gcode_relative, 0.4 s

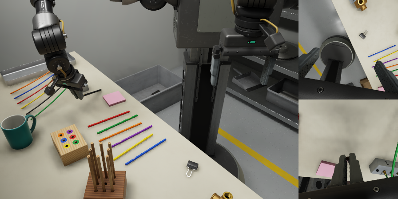R 187 -555 895, -32 12 -94, -35 -94 0, 7. L 487 -61 1146, 0 0 -100, 0 -100 0, 110. Camera 1025 -276 1479, -81 0 -59, 0 100 -1

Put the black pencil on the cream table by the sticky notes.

T1 G91 G1 X11.0 Y-4.4 Z-45.6 A0.0 B0.0 C0.0 S0.3
